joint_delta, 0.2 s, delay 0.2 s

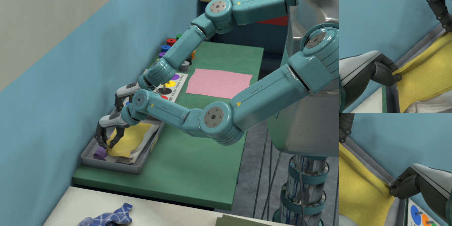R joints 79 9 -117 58 35 -43 93, 636 -90 53, 15 -1 -99, 99 -5 15, 0, tips 14 37 124, 21 43 123, 4 48 125. L joints 51 11 -58 60 12 -50 49, 634 99 51, 14 -1 -99, -99 5 -14, 0, tips 17 -41 122, 21 -55 125, 5 -55 124. Torso joints 390. Base. Camera 229 1361 917, 15 -86 -49, -98 -18 2

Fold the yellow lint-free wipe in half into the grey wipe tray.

R490484503458514519478501t503522491i499490495m501492496 L509488501467503518493500t501486495i499512495m499504498 B500500500
